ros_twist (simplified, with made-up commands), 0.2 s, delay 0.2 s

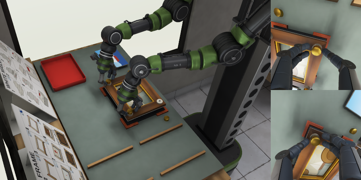R 617 -183 961, -14 -8 -99, -86 -49 16, 31, tips 0 -25 145, 12 23 147, -12 23 147. L 617 35 961, -16 -2 -99, 98 12 -16, 31, tips 0 25 145, 12 -23 147, -12 -24 146. Base. Camera 1028 716 1886, -38 -60 -71, -87 49 5

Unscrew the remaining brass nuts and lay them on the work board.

right_twist: {linear: {x: 0.000, y: 0.000, z: 0.000}, angular: {x: 0.00, y: 0.00, z: 0.00}}
right_gripper: {position: 0.031}
right_thumb: {thumb_x: 0.000, thumb_y: 0.000, thumb_z: 0.000}
right_index: {index_x: 0.000, index_y: 0.000, index_z: 0.000}
right_middle: {middle_x: 0.000, middle_y: 0.000, middle_z: 0.000}
left_twist: {linear: {x: -0.001, y: -0.001, z: -0.002}, angular: {x: -0.03, y: 0.01, z: -0.03}}
left_gripper: {position: 0.031}
left_thumb: {thumb_x: 0.000, thumb_y: 0.000, thumb_z: 0.000}
left_index: {index_x: 0.000, index_y: 0.000, index_z: 0.000}
left_middle: {middle_x: 0.000, middle_y: 0.000, middle_z: 0.000}
cmd_vel: {linear: {x: 0.000, y: 0.000}, angular: {z: 0.00}}
